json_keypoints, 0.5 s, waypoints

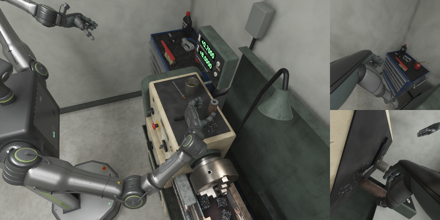R 860 -202 1334, 90 39 -17, -41 91 -9, 62, tips 18 16 148, 25 96 149, 5 96 149, -15 97 145, -33 98 130. L 430 413 1470, 65 -15 -74, -20 -98 2, 114, tips 18 13 147, 25 -124 148, 5 -124 149, -15 -125 145, -33 -123 122. Camera 494 -692 2075, 19 59 -79, 95 -31 1
{"right": {"points": [751.5, -249.0, 1354.4, 876.9, -239.3, 1337.6, 843.1, -164.5, 1330.6], "thumb": [17.5, 15.9, 148.1], "index": [24.9, 95.9, 149.5], "middle": [4.9, 96.1, 149.2], "ring": [-14.8, 96.7, 144.7], "little": [-32.9, 98.3, 130.0]}, "left": {"points": [351.9, 430.6, 1559.0, 416.7, 347.2, 1471.0, 443.7, 478.6, 1468.5], "thumb": [17.9, 12.6, 147.0], "index": [25.1, -124.1, 148.4], "middle": [4.7, -124.5, 149.1], "ring": [-14.9, -125.3, 144.7], "little": [-33.4, -123.0, 122.4]}}

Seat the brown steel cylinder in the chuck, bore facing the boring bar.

{"right": {"points": [794.4, -231.2, 1325.9, 919.8, -222.7, 1308.2, 886.5, -147.4, 1301.5], "thumb": [17.2, 15.7, 148.3], "index": [24.9, 96.1, 149.5], "middle": [4.8, 95.9, 149.1], "ring": [-14.8, 96.5, 144.7]}, "left": {"points": [352.1, 430.9, 1558.7, 417.0, 347.4, 1470.8, 444.0, 478.8, 1468.4]}}
